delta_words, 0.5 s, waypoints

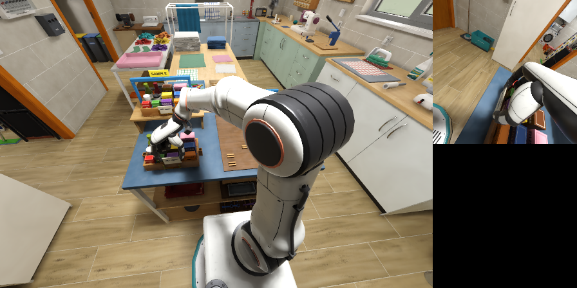R -214 551 388, 3 99 -15, -99 1 -11, 50, tips 21 17 177, 22 114 178, 9 62 94, -14 59 84, -30 57 76. Base. Camera 686, 0 76 65, 100 0 0

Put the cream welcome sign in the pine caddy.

R left 20 down 15 away 15 tipleft 1 close 15t500505500i500495500m500499500r500500500l501500501 B500500500
